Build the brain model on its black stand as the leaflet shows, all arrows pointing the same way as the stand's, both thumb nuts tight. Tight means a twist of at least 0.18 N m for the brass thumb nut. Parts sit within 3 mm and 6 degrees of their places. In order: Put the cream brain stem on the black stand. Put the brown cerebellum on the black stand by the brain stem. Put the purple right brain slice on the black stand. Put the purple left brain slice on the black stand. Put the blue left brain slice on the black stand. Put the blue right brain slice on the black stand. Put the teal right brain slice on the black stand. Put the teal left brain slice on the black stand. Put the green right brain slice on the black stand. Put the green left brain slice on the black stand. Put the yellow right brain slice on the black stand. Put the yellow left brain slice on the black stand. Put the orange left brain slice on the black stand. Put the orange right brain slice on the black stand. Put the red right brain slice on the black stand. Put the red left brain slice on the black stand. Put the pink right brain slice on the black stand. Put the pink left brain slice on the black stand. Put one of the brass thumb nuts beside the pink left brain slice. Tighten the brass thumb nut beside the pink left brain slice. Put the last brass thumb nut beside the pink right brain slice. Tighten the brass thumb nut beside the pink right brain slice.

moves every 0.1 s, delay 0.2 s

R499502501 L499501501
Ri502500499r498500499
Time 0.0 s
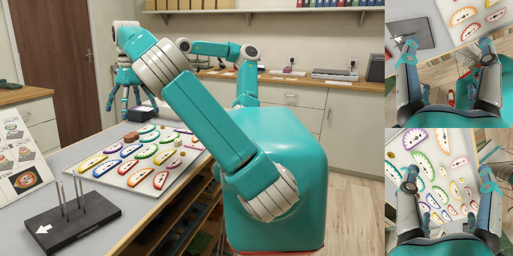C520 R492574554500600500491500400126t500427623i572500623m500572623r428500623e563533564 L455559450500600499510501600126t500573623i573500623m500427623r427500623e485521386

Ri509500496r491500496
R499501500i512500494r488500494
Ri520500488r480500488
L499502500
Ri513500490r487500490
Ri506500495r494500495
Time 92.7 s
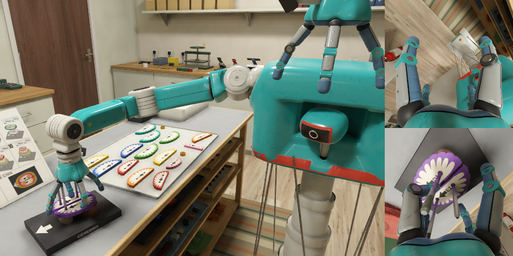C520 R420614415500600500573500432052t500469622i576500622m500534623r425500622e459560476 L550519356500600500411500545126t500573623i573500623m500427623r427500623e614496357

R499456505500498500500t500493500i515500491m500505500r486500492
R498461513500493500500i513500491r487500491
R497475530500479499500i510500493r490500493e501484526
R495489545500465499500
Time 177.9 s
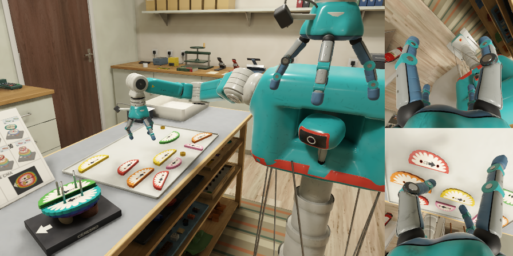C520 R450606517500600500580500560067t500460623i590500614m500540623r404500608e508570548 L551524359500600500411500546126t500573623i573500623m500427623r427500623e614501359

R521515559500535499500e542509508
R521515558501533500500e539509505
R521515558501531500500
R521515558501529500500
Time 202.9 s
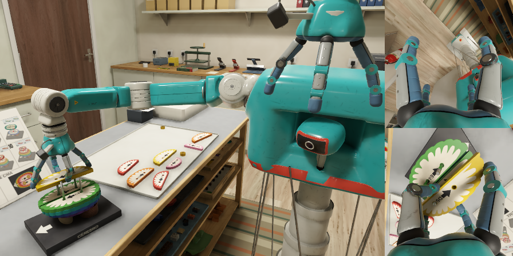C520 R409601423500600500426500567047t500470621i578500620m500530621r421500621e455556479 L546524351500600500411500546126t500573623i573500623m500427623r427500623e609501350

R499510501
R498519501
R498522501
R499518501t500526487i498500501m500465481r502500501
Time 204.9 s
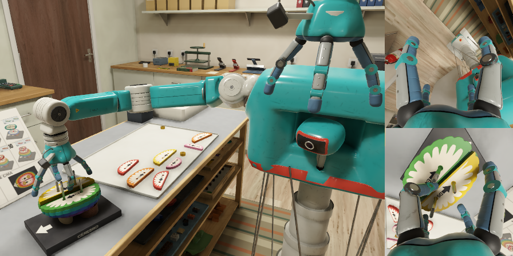C520 R409605423500600500426500567056t500466622i578500620m500534622r422500621e455558479 L546524351500600500411500546126t500573623i573500623m500427623r427500623e609501350

R516478532500499500500i511500492r487500491
R517489533500498500500i505500496
R515497526500498499500i505500496r493500494
R513502522500498499500m500501500r495500496e511480526
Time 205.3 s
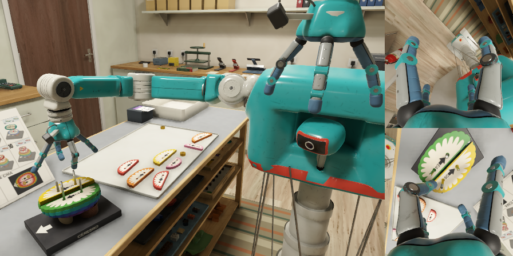C520 R413591430499600500425500567062t500462623i589500615m500537623r412500615e457548488 L546524350500600500411500546126t500573623i573500623m500427623r427500623e609501350

R513503522500497499500t500499500e511493526
R514504526500497499500e510506526
R517506533500497499500i503500497
R520508538500497499500i503500497
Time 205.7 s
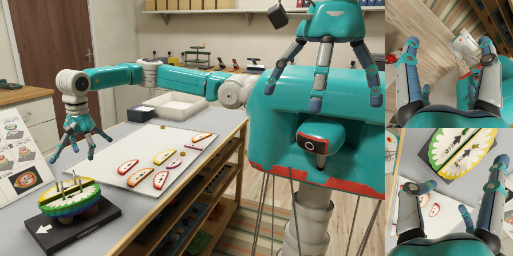C520 R420591440500600500423500564064t500461623i592500613m500538623r404500609e462541500 L546524350500600500411500546126t500573623i573500623m500427623r427500623e609501350

R522510545501497500500i503500497
R526513551501496500500i504500496e530519544
R529516554500495500500e538509548
R529517555500494499500e542513544
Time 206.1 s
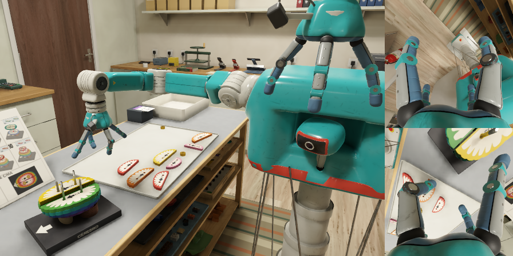C520 R429594456500600500420500560065t500461623i592500612m500539623r403500608e470552515 L546524351500600500411500546126t500573623i573500623m500427623r427500623e609501350

R528519555501494499500e546522539
R528522554501495499500e550522535
R529523554500495499500e555518532
R529522554500495500500e559511529
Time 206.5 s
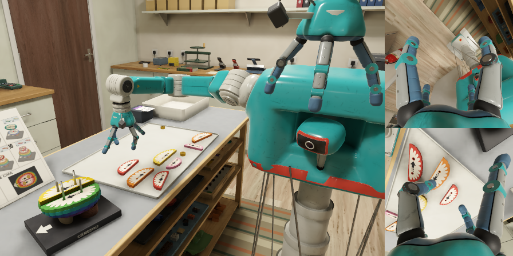C520 R443601479500600500416500554065t500461623i592500612m500539623r403500608e489560533 L546524351500600500411500546126t500573623i573500623m500427623r427500623e609501350

R528522554501495500500e560508524
R528522554501495499500e561516516
R527522552500496499500e560522508
R526520548500497500500e554516503
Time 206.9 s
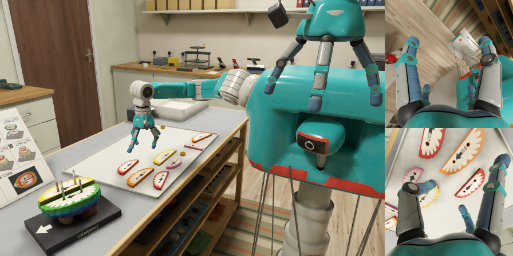C520 R457610502500600500412500547065t500461623i592500612m500539623r403500608e514566544 L546524351500600500411500546126t500573623i573500623m500427623r427500623e609501350

R521516539e544514499
R514512527501499499500e530512497
R507508516500499499500
hold
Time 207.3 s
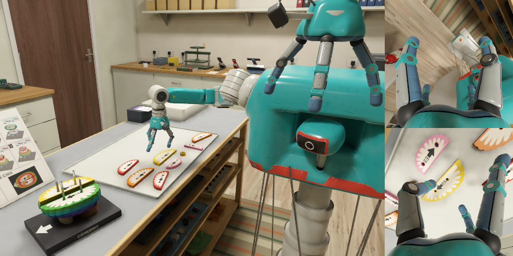C520 R469618521499600500410500543065t500461623i592500612m500539623r403500608e535574545 L546524351500600500411500546126t500573623i573500623m500427623r427500623e609501350

hold
hold
hold
hold
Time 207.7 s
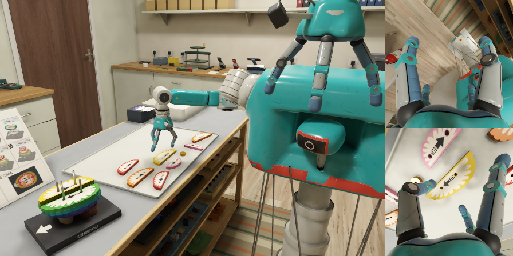C520 R472620525500600500409500542065t500461623i592500612m500539623r403500608e539576544 L546524351500600500411500546126t500573623i573500623m500427623r427500623e609501350

hold
R498510500
R496520499
R496524499
R497524500
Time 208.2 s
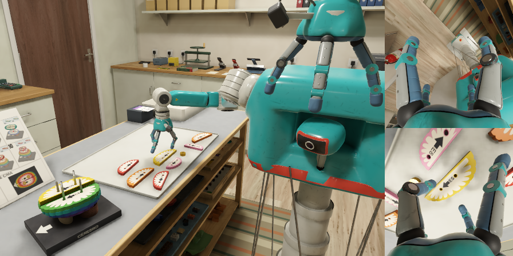C520 R471623524500600500409500542065t500461623i592500612m500539623r403500608e539576544 L546524351500600500411500546126t500573623i573500623m500427623r427500623e609501350

R498521501
R499517501e507508496
R499510501e507506497
hold
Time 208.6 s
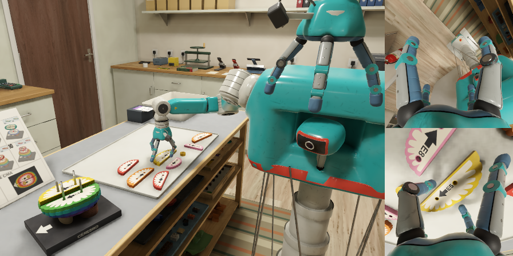C520 R470632524500600500409501542065t500461623i592500612m500539623r403500608e538580542 L546524351500600500411500546126t500573623i573500623m500427623r427500623e609501350

hold
R499501501500499500500t500504500m500496500
Rt500510500
hold
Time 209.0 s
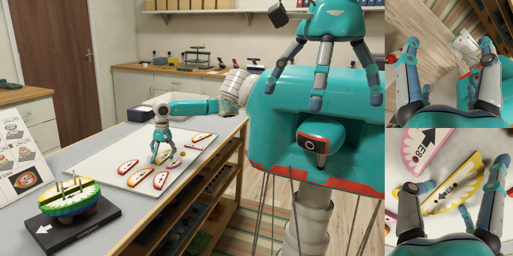C520 R470634524500600500409500542064t500461623i592500612m500538623r403500608e539582541 L546524351500600500411500546126t500573623i573500623m500427623r427500623e609501350

Rt500504500m500496500
Rt500503500m500496500
hold
Rt500506499m500492499r501500501
Rt500520492i502500498m500472489r503500503
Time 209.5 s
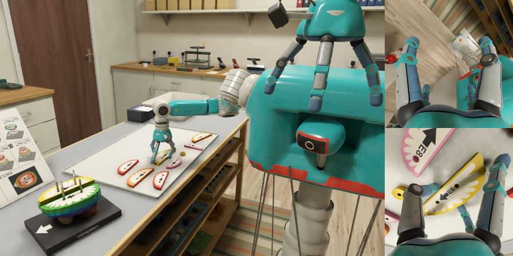C520 R470634524500600500409500542052t500469623i592500612m500534623r403500608e539582541 L546524351500600500411500546126t500573623i573500623m500427623r427500623e609501350

Rt500531483i499500501m500457475r505500504
Rt500533480i497500503m500455470r506500505
Rt500531482i496500503m500457473r506500504
Rt500529485i496500503m500459476r505500504
R499501500t500528486i496500503m500459477r505500504
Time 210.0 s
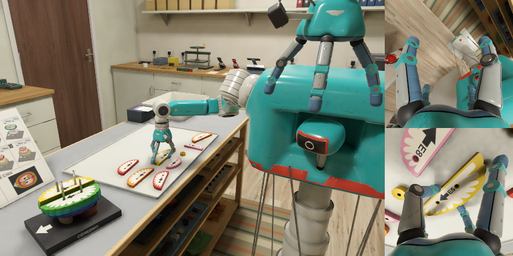C520 R470634524500600500409500542047t500472622i590500614m500532622r408500613e539582541 L546524351500600500411500546126t500573623i573500623m500427623r427500623e609501350

Rt500527486i496500502m500460477r506500504
Ri498500501m500460478
Rm500461478r503500502
Rt500527487i496500502r504500502
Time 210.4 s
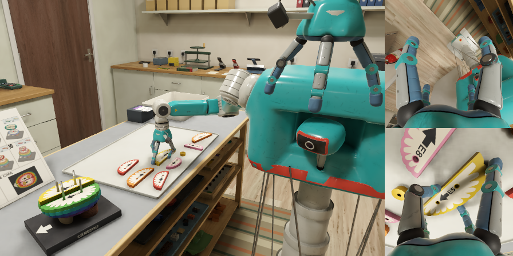C520 R470634524500600500409500542047t500472622i585500618m500532622r415500617e539582541 L546524351500600500411500546126t500573623i573500623m500427623r427500623e609501350

Ri495500503r504500502
R500502500
Ri496500502m500461479r503500501
Rt500526487m500462479r503500501
R499502501
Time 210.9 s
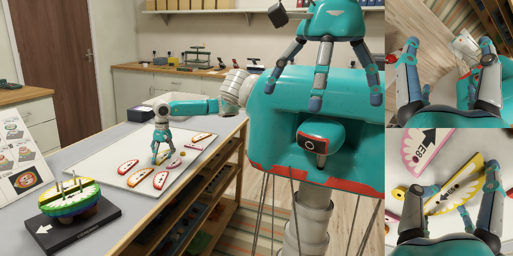C520 R470634524500600500409500542047t500472622i582500619m500532622r420500620e539582541 L546524351500600500411500546126t500573623i573500623m500427623r427500623e609501350

Ri496500502m500463480r503500501
R499495501t500532482m500455471
R499484501t500533480i495500502m500454468
R494472493500505500500
R486464481500513500500
